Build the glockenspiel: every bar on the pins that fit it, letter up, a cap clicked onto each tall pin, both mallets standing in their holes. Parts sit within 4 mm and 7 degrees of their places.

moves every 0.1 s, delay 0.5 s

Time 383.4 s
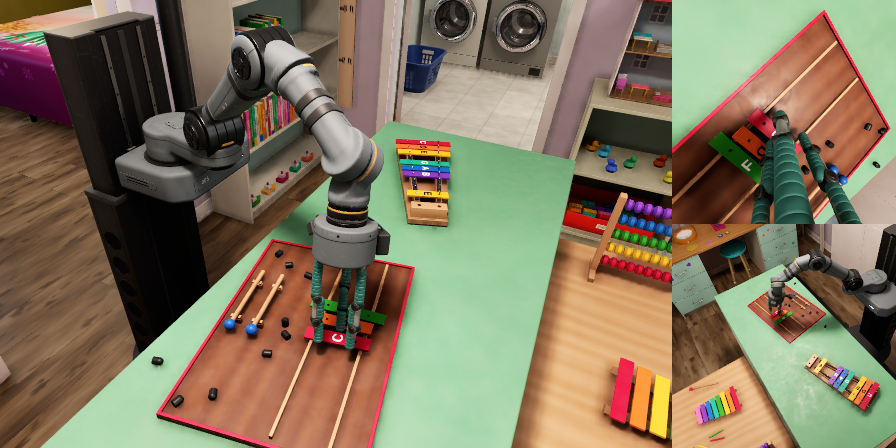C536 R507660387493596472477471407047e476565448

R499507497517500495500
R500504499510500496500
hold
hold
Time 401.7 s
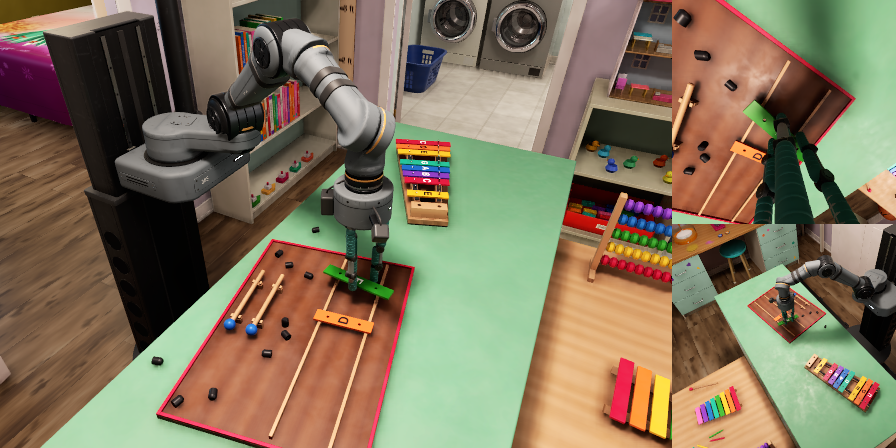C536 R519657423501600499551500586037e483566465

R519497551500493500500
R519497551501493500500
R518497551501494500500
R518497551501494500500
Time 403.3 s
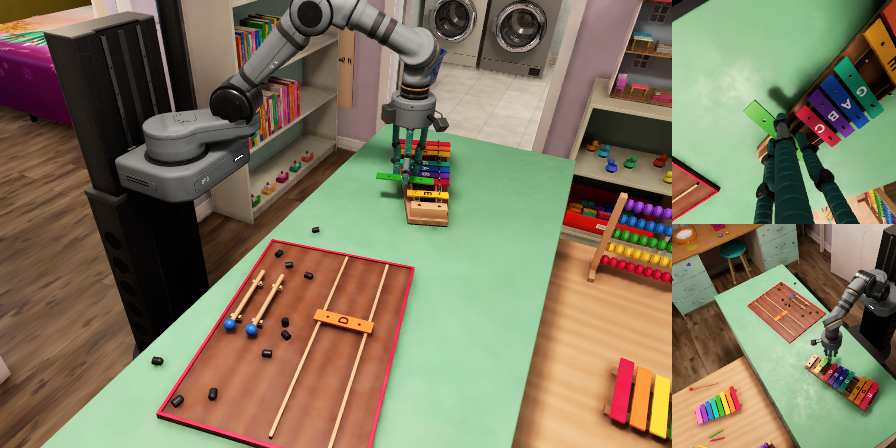C536 R550651510499600499515501599037e494561518

R500500500
hold
hold
hold
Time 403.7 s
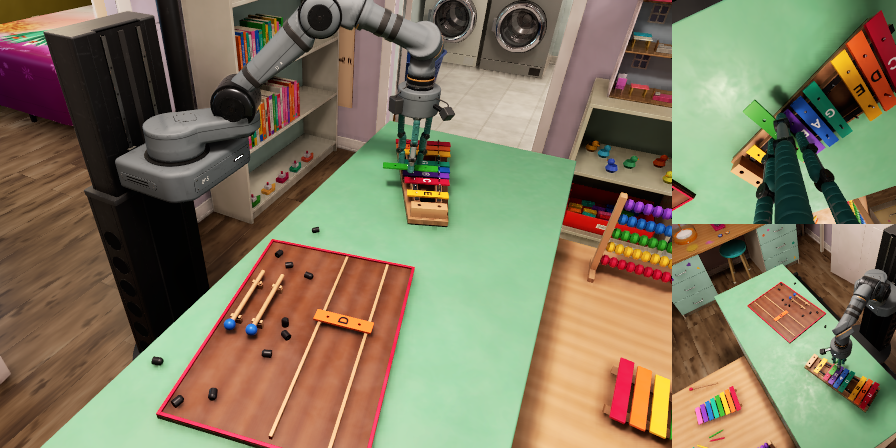C536 R554652523499600499510501600037e498564525

B500505500
B500516500
B500532500
B500545500
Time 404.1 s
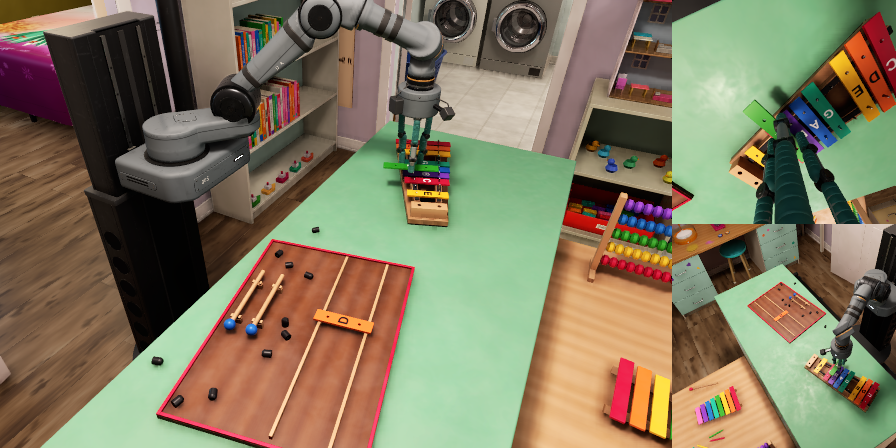C536 R554652523500600500510500600037e498564525

B500552500
B500551500
B500542500
B500527500
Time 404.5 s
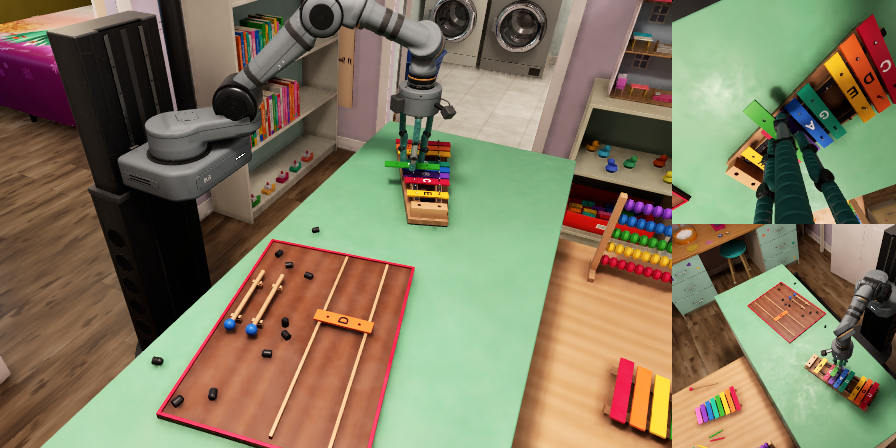C536 R556652526500600500510500600037e499564528

B500510500
hold
hold
hold
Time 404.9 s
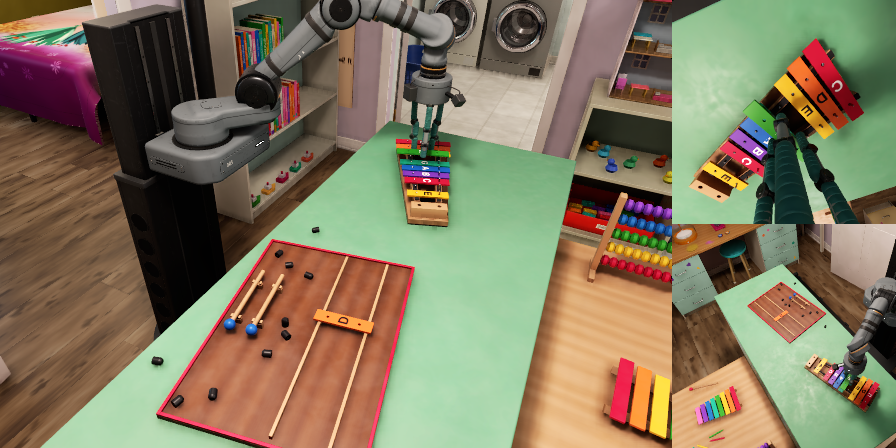C536 R566652546500600499509501600037e508564546

hold
hold
hold
hold
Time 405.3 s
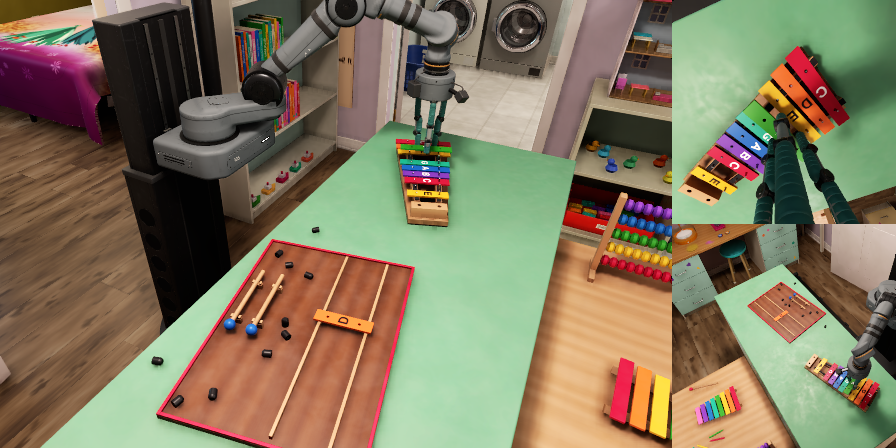C536 R568652550500600500510500600037e512564553

hold
R500499500
hold
hold
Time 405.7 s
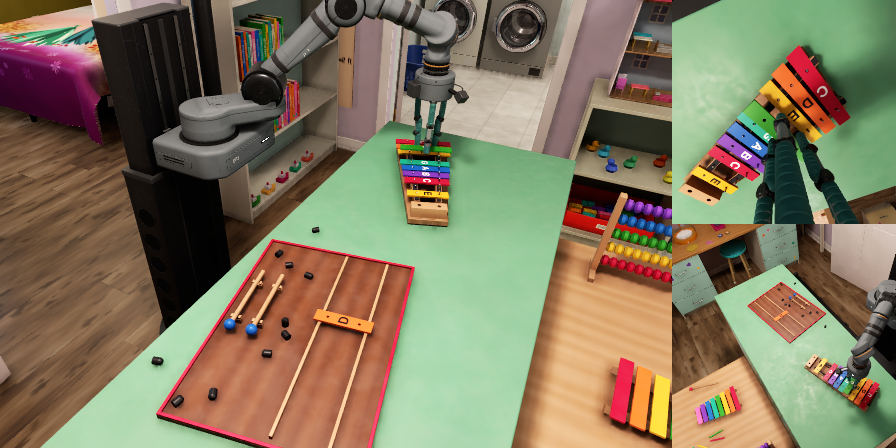C536 R568652550500600500510500600037e511564552

hold
hold
hold
hold
hold
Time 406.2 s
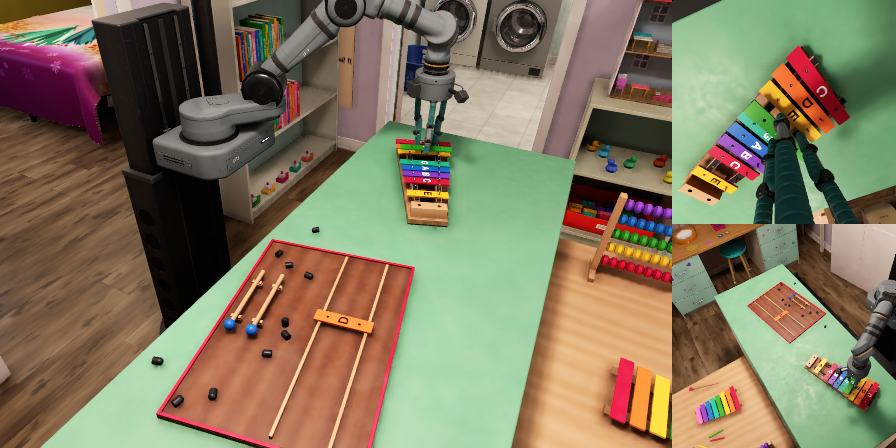C536 R568652550500600500510500600037e511564552

R500501501
R500504501
R499505500500501499500
R499506500
R500505500
R500506500
R500506500
R500505500
R500505500
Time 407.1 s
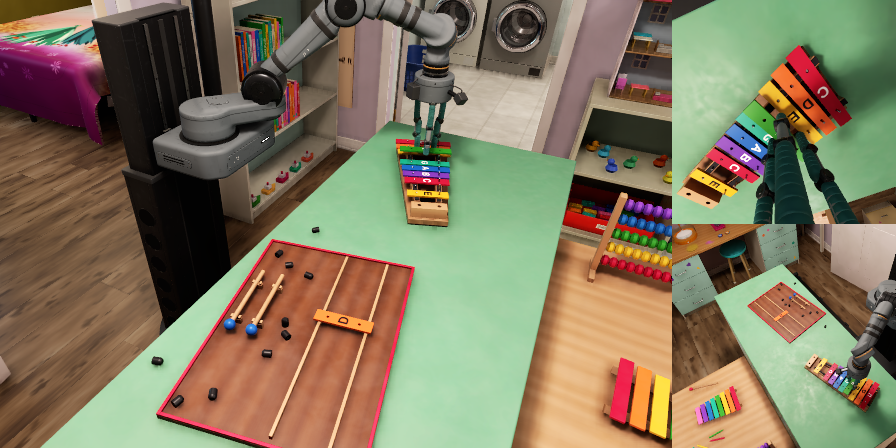C536 R568653550501600500510500599037e511564552

R500505500
R500505500
hold
hold
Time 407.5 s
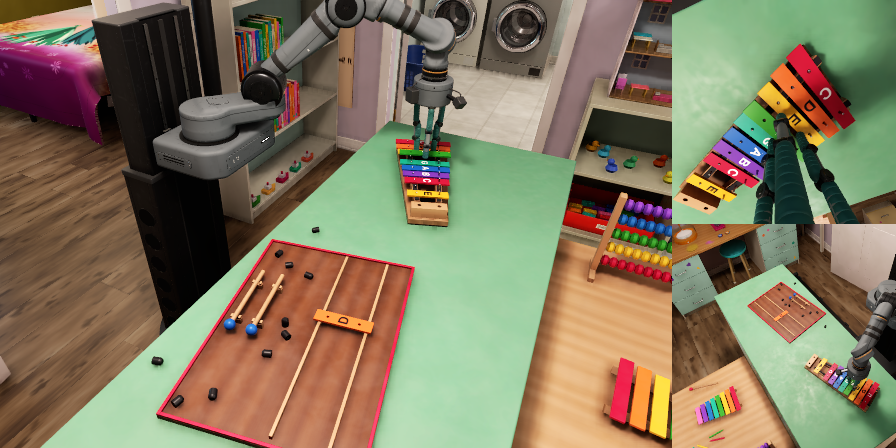C536 R568656550500600500510500599037e512564553

R500501500500500500510
R500501500500500500509
hold
hold
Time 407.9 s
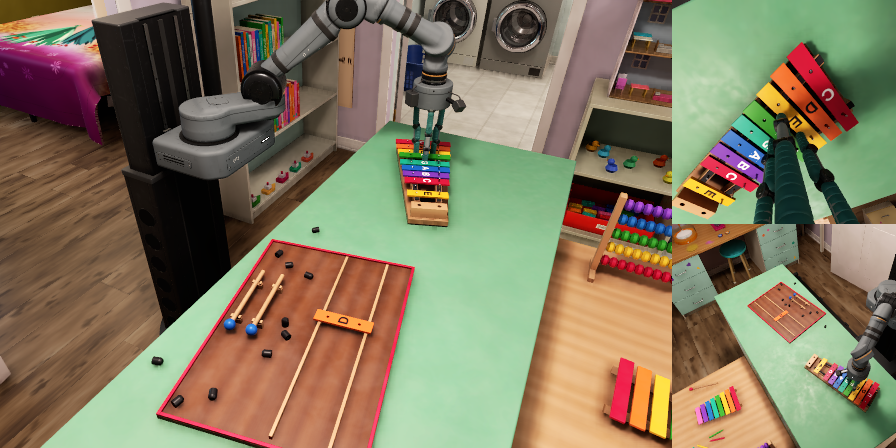C536 R568658550501600500510500599037e512565553

R500498500
R499490498
R497483490
R490483473500501500500
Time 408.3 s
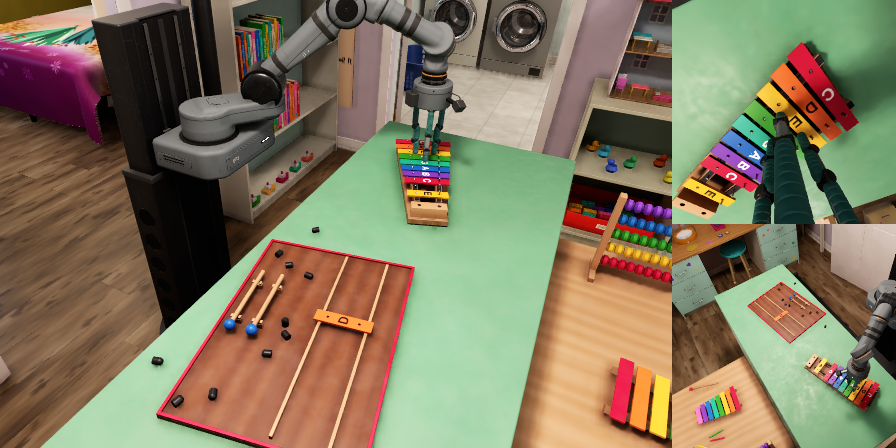C536 R568658550501600500511500599046e512565553

R484489458
R482496450501502500500
R481500447
R480502447500502501500
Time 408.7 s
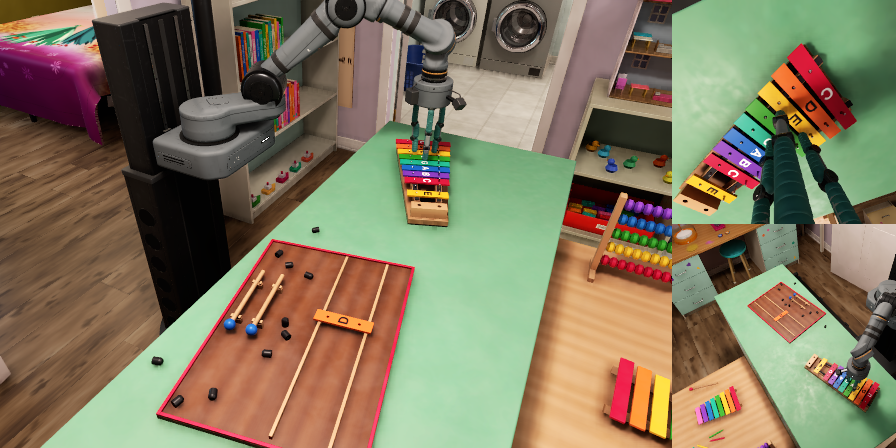C536 R568655549501600500510500599047e512564552

R480502447
R480502447499502501500
R480502447
R480502447500502500500
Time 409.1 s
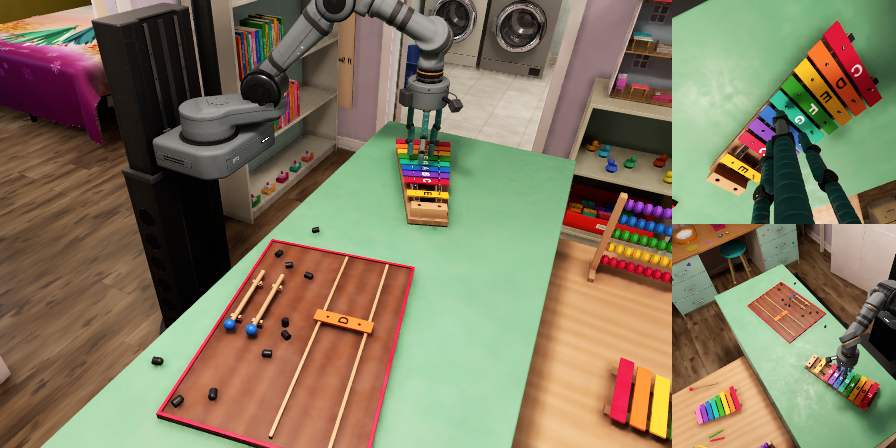C536 R561651531501600501513499599047e506559544

R480502447500502500500
R479502447499502501500
R479502447499502501500
R480501447500502501500
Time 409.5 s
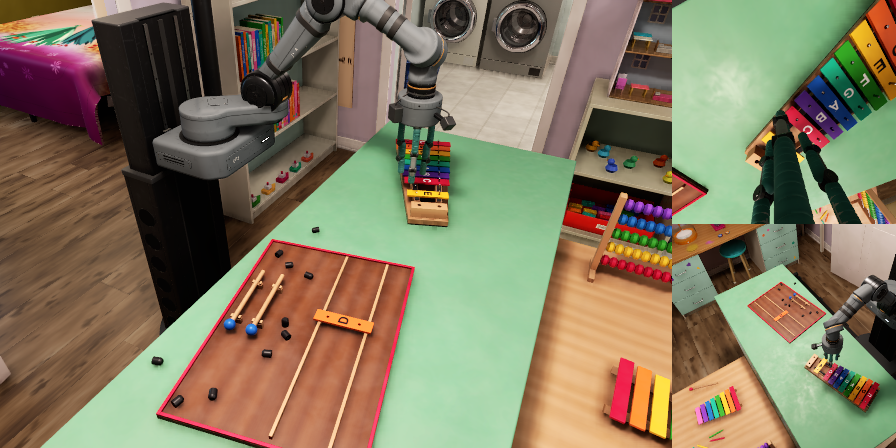C536 R552652509500600501515499599046e503557532

R480502447500502500500
R480503447500502500500
R480502448499502500500
R480502448499502500500
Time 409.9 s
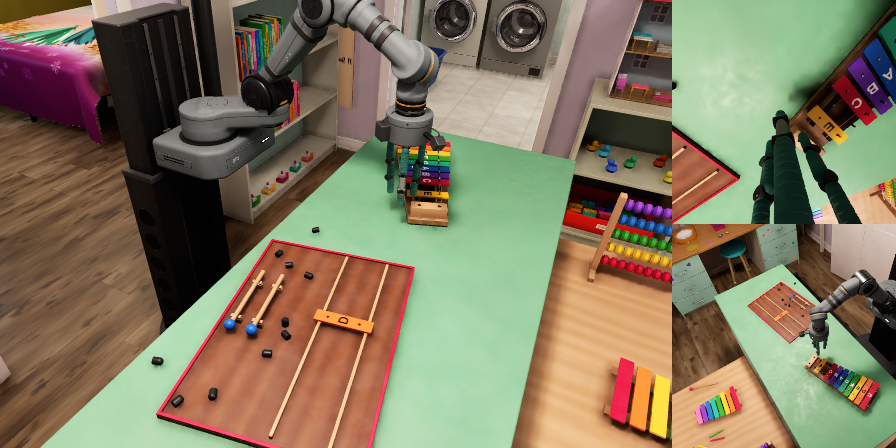C536 R543653486500600501518499598047e499557519

R480502448500502500500
R480502447500502500500
R480502447499502500500
R481502448499502500500
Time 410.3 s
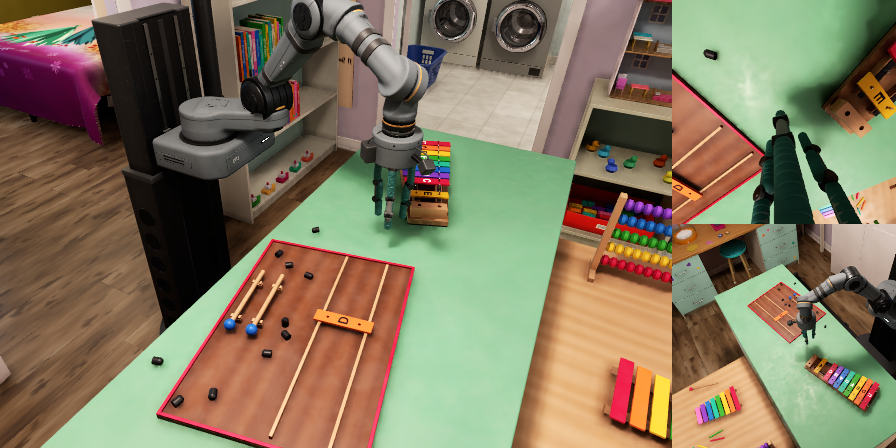C536 R535654463499600501521499598047e497559504

R480502448
R480502448500502500500
R480502448500502500500
R481503450500502500500
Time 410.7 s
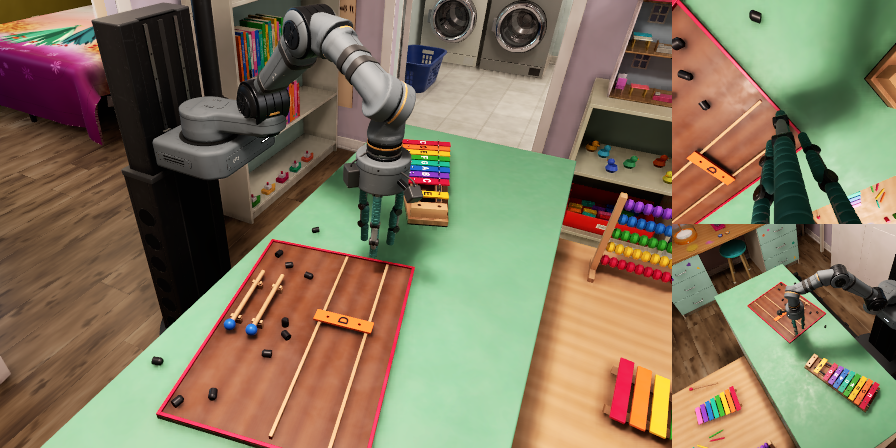C536 R526655441499600501523499597046e494564487

R484504457
R489507470499501499500
R495508483
R499505493
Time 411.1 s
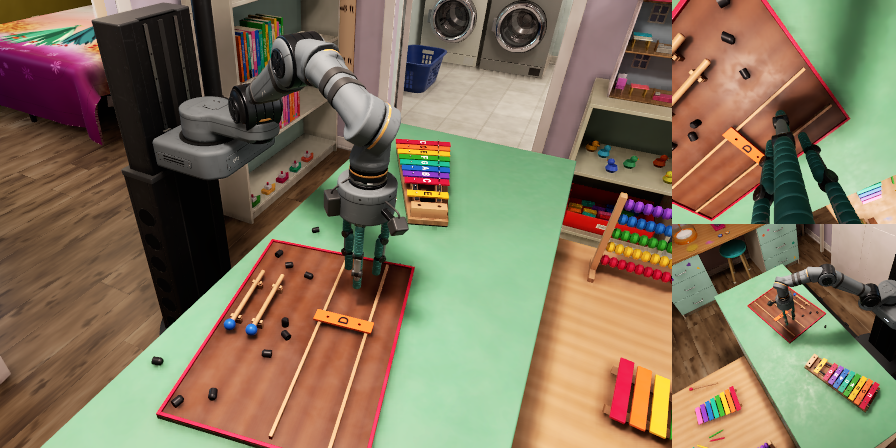C536 R517655419499600502526499596047e489572470

hold
hold
hold
hold
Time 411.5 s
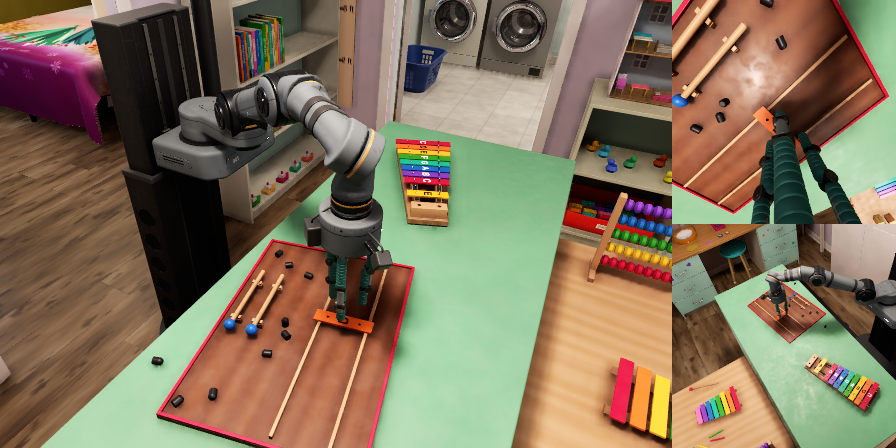C536 R511658403499600502528499596046e484584454

hold
hold
R501504500500502501500
R502508500
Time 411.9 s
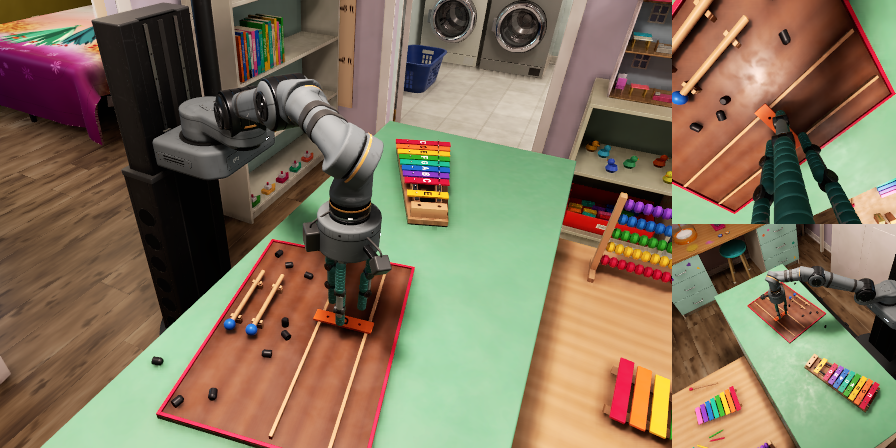C536 R511659402499600501528499596047e484586452

R501510500499501500500
R500509500499501500500
R500506501
R500506500
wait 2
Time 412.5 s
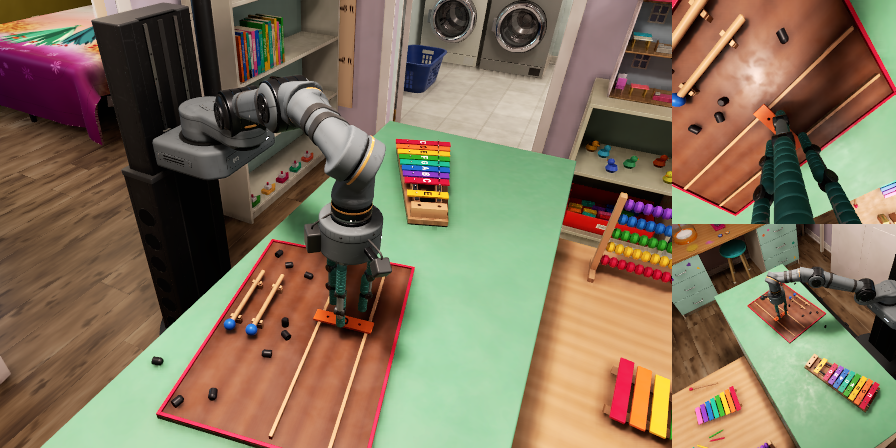C536 R511660402498600501529499596047e484587452

hold
hold
R500500500500500500484
hold
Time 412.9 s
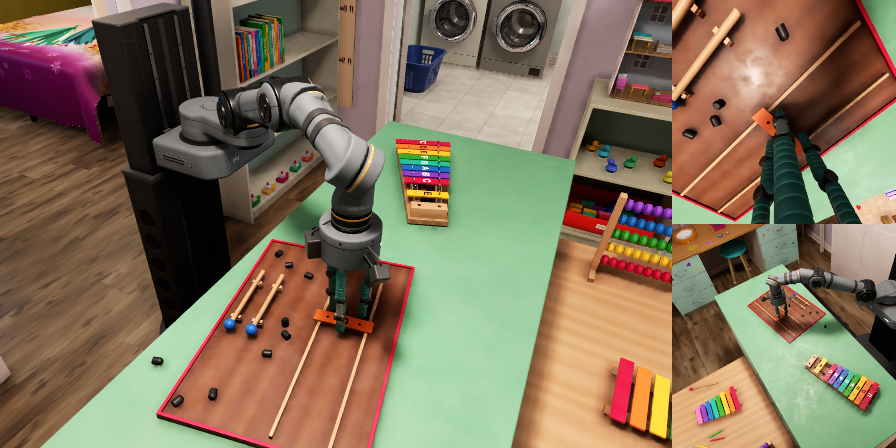C536 R511663402498600500530500595047e485587453

hold
hold
hold
hold
R500499500
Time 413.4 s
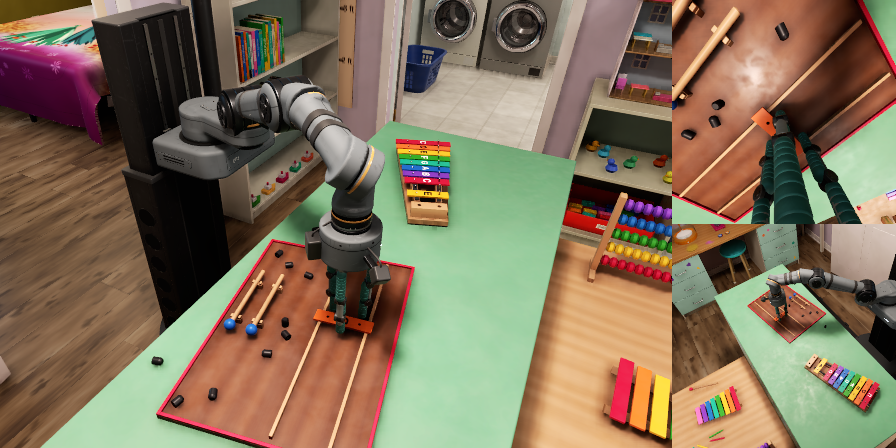C536 R511664402498600500530500595046e485587453

R501492501500499500500
R503484505500497500500
R509481518500493500500
R516483532500488500500
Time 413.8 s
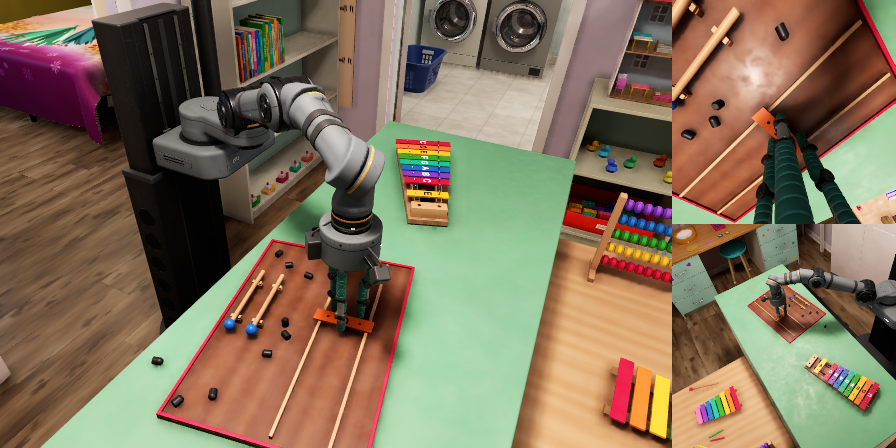C536 R511664402498600500530500595038e485587453

R521489542500485500500
R523494546501484500500
R523496547501484500500
R523497547501484501500
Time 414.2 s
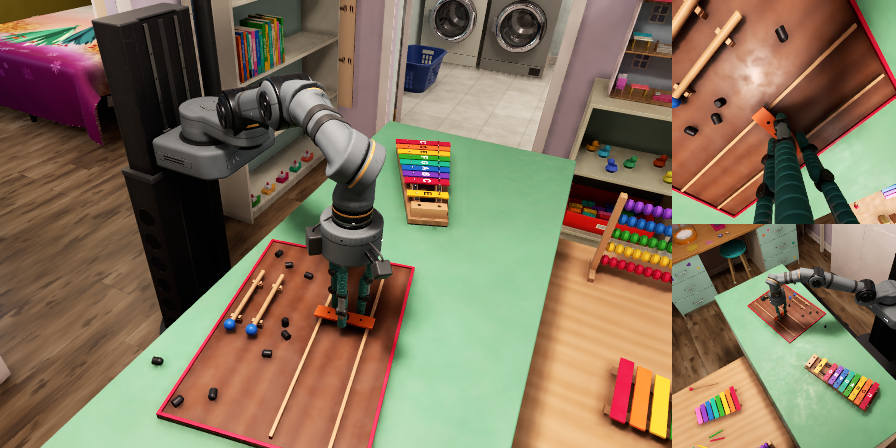C536 R512660402498600500529500596037e485585454

R523497548500483500500
R523497547500483500500
R523497547501484500500
R524497547501484500500
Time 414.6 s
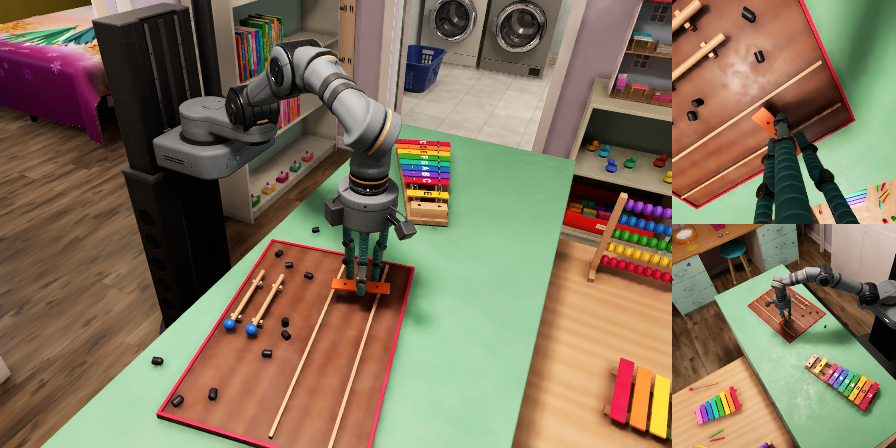C536 R520655419499600500508500600037e490573468

R524497547500484500500
R523497547500483500500
R523497547501483500500
R523497547501484500500
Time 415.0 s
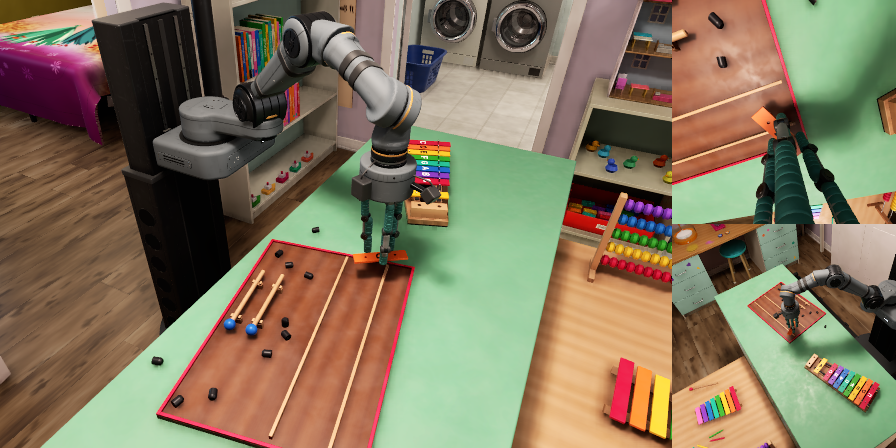C536 R530654439499600500483500599037e494566483

R523498547501484500500
R524497547500484500500
R524497547500484500500
R523497547500483499500
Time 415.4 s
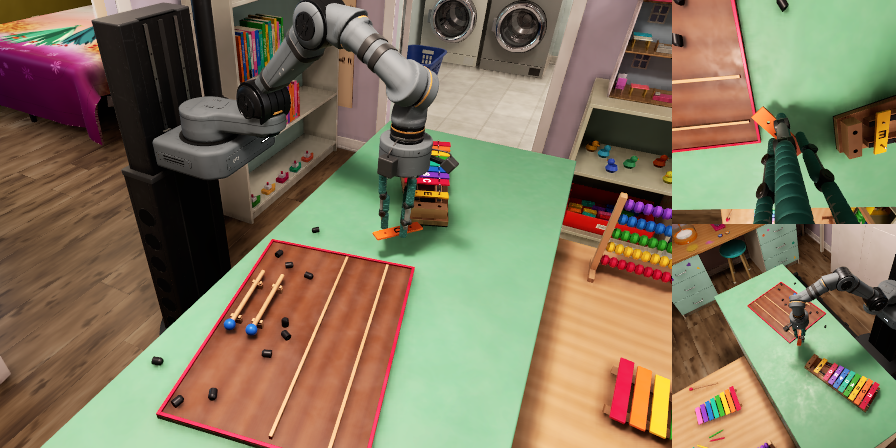C536 R540653459500600500460500592037e499561497

R523498546501483499500
R522498544501485500500
R518501537500488500500
R513503528500487499500
